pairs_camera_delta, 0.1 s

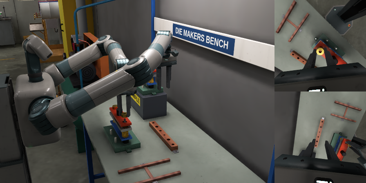R 140 -26 1462, 3 93 36, -89 18 -41, 43. L -66 116 1439, 3 93 36, -94 -10 34, 33. Base. Camera 832, -2 -93 -36

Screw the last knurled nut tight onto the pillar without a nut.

R: position x=+0 y=+0 z=+1 rotation rx=-0.1 ry=+0.0 rz=+0.0 | L: position x=-1 y=+4 z=+1 rotation rx=-0.1 ry=-0.2 rz=-0.1 grip=-33 | base forward=+0 left=+0 turn_left=+0.0
